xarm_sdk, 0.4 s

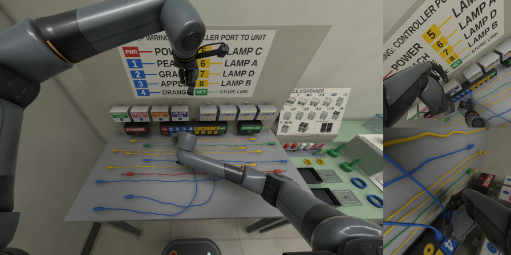R 625 28 53, 76 -36 -54, 16 91 -38, 1, tips 18 33 107, 25 56 109, 6 45 63, -14 43 56. L 564 -12 385, 0 0 -100, -100 0 0, 15, tips 17 -24 108, 26 -68 109, 6 -44 75, -13 -41 67. Base. Camera 132 -2 617, 71 -2 -70, -3 -100 0
right.set_servo_cartesian([624.6, 27.9, 53.2, -144.8, 48.9, -161.9])
right.set_gripper_position(9)
right.move_thumb(17.6, 32.9, 107.4)
right.move_index(24.8, 56.1, 109.0)
right.move_middle(5.6, 44.7, 63.0)
right.move_ring(-13.6, 43.1, 56.2)
left.set_servo_cartesian([564.3, -12.4, 385.4, 180.0, 0.0, -90.0])
left.set_gripper_position(137)
left.move_thumb(17.4, -24.1, 107.8)
left.move_index(25.9, -68.4, 108.9)
left.move_middle(5.6, -43.8, 74.6)
left.move_ring(-13.1, -40.6, 66.6)
base.move(0.0, 0.0, 0.0)

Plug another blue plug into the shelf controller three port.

right.set_servo_cartesian([629.9, 29.1, 53.1, -145.6, 47.2, -163.2])
right.set_gripper_position(0)
right.move_thumb(20.2, 42.4, 103.2)
right.move_index(23.8, 45.8, 102.5)
right.move_middle(5.6, 45.3, 62.4)
right.move_ring(-13.6, 43.1, 55.8)
left.set_servo_cartesian([564.2, -12.5, 385.5, 180.0, 0.0, -90.0])
left.set_gripper_position(141)
left.move_thumb(16.7, -24.0, 107.4)
left.move_index(25.8, -68.0, 108.4)
left.move_middle(5.6, -43.8, 74.0)
left.move_ring(-13.1, -40.5, 66.5)
